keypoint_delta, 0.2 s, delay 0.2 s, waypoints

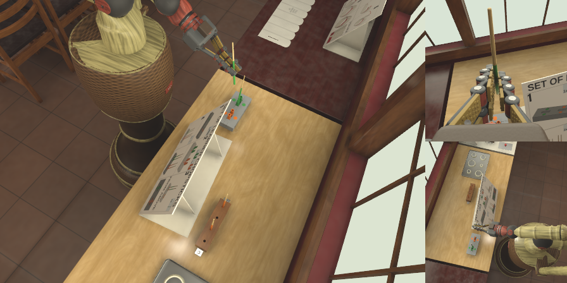R 110 682 631, 74 49 -47, -57 9 -81, 5. Base. Camera 1021, 6 88 47, 100 -7 0

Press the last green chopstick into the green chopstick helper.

R518559586501502504507502512 B500500500
